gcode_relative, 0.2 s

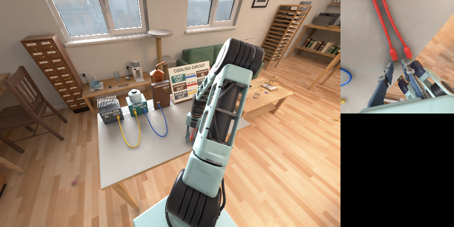R 320 -259 27, -18 22 -96, -79 -62 0, 28. Base. Camera -9 92 704, 62 -38 -69, -52 -85 0

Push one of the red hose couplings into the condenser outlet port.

G91 G1 X4.2 Y-4.8 Z-1.0 A0.1 B0.0 C0.5 S28.4
